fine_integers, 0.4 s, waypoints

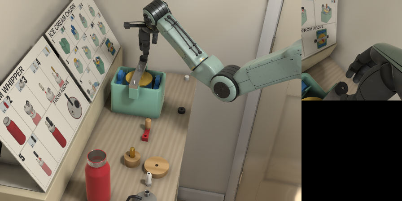R 744 -254 218, 2 -3 -100, 46 -89 3, 37, tips 20 28 149, 31 84 150, 8 85 150, -13 49 79. Camera 185 1074 1068, 29 -74 -60, -92 -40 4
74415,-25389,21793,30241,7365,193,3701,2033,2835,14866,3101,8429,14988,823,8462,14995,-1342,4869,7939

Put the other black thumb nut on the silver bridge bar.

65929,-23770,22775,30130,8162,108,4156,2001,2587,14864,3098,8620,14987,822,8711,14992,-1300,4851,7892
